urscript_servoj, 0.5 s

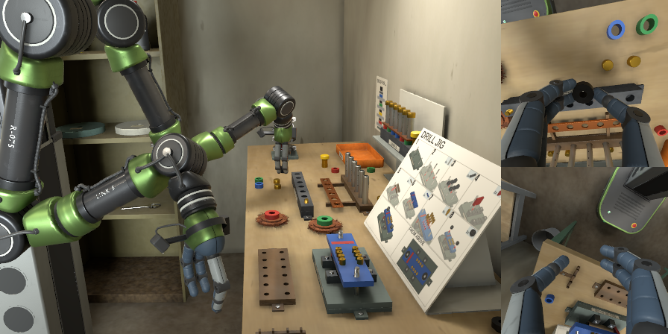R joints 5 -27 144 -32 -91 -133, 304 -299 104, 0 0 -100, -50 87 0, 46, tips 0 -32 145, 12 31 146, -12 31 147. L joints 23 13 102 -30 -90 -135, 508 460 91, -2 -2 -100, 26 96 -2, 23, tips 0 20 145, 12 -20 147, -12 -19 147. Torso joints 666. Base. Camera 372 -987 531, 2 96 -29, 100 -3 -4
servoj([0.0915, -0.4646, 2.5049, -0.5526, -1.5880, -2.3272]) # right
rq_move(162) # right
set_thumb([0.000, -0.032, 0.145]) # right
set_index([0.012, 0.031, 0.146]) # right
set_middle([-0.012, 0.031, 0.147]) # right
servoj([0.3989, 0.2322, 1.7879, -0.5234, -1.5706, -2.3646]) # left
rq_move(209) # left
set_thumb([0.000, 0.020, 0.145]) # left
set_index([0.012, -0.020, 0.147]) # left
set_middle([-0.012, -0.019, 0.147]) # left
set_torso([0.666])
set_base([0.000, 0.000, 0.0000])

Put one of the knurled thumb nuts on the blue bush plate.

servoj([0.0935, -0.4644, 2.5048, -0.5510, -1.5872, -2.3283]) # right
servoj([0.0725, 0.2018, 1.8867, -0.5789, -1.7285, -2.2888]) # left
rq_move(238) # left
set_thumb([0.000, 0.012, 0.142]) # left
set_index([0.012, -0.011, 0.144]) # left
set_middle([-0.012, -0.012, 0.144]) # left
set_base([0.000, 0.000, -0.0004])
